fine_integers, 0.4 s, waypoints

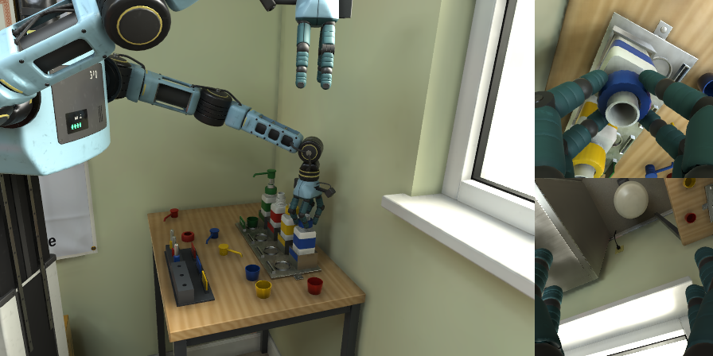R 578 -113 601, 0 0 -100, 0 100 0, 112, tips 19 -66 131, 19 66 131, -19 66 131, -19 -66 131. L 603 321 155, 0 0 -100, -64 -77 0, 24, tips 19 19 130, 19 -20 130, -19 -19 130, -19 19 130. Base. Camera 553 -787 642, -6 95 -31, 100 7 4
57771,-11322,60128,-5,-31390,36,11170,1858,-6585,13116,1857,6569,13121,-1857,6569,13121,-1857,-6570,13121,60291,32130,15477,-29523,10665,97,2354,1916,1929,12975,1857,-2044,13042,-1857,-1864,12958,-1857,1932,13050,0,0,0

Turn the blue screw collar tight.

57750,-11353,60143,-6,-31404,18,11170,1858,-6583,13117,1857,6567,13123,-1857,6567,13123,-1857,-6567,13123,60282,32094,15533,-28981,12068,112,2471,2012,2087,12956,1857,-2263,13032,-1857,-2040,12952,-1857,2105,13037,-8,-15,0
